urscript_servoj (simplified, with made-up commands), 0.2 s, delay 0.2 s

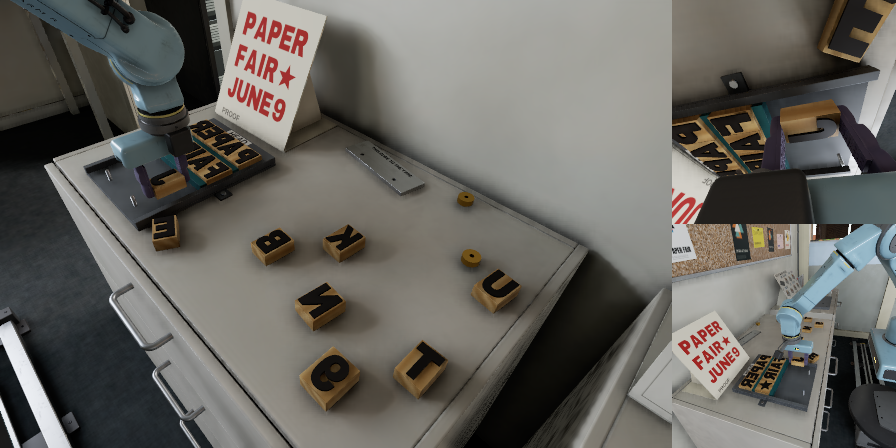R joints -52 48 -30 98 19 51 83, 513 289 45, 0 0 -100, -100 0 0, 49. Torso joints 410. Base. Camera 305 -266 434, 53 52 -67, 71 -70 2
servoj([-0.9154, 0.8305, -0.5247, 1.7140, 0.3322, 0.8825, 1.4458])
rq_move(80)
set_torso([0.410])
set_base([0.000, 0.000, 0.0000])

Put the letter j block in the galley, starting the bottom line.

servoj([-0.8926, 0.8580, -0.4978, 1.7263, 0.3743, 0.8334, 1.4286])
rq_move(114)
